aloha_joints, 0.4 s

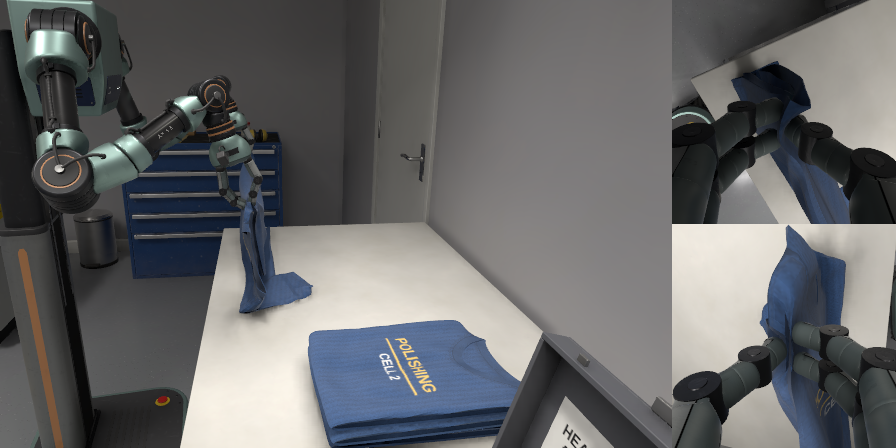R joints -1 37 132 34 -105 -144, 428 -325 274, 31 -3 -95, -93 20 -31, 2, tips 0 -6 147, 12 13 147, -12 12 147. L joints 9 13 124 16 -114 158, 477 268 275, 31 -3 -95, 81 -51 28, 0, tips 0 8 146, 12 -8 147, -12 -9 146. Torso joints 861. Base. Camera 336 -1391 559, 26 92 -31, 96 -26 2
[0.163, 0.224, 2.165, 0.273, -1.988, 2.757, 0.00, 0.000, 0.008, 0.146, 0.012, -0.008, 0.147, -0.012, -0.009, 0.146, -0.025, 0.649, 2.301, 0.600, -1.836, -2.522, 0.01, 0.000, -0.006, 0.147, 0.012, 0.013, 0.147, -0.012, 0.012, 0.147, 0.861, 0.000, 0.000, 0.000]

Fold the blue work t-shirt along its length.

[0.090, 0.252, 2.201, 0.294, -1.955, 2.753, 0.00, 0.000, -0.022, 0.128, 0.012, 0.015, 0.135, -0.012, 0.013, 0.135, -0.109, 0.673, 2.335, 0.591, -1.789, -2.503, 0.00, 0.000, 0.024, 0.127, 0.012, -0.011, 0.136, -0.012, -0.011, 0.136, 0.861, 0.000, 0.000, 0.000]
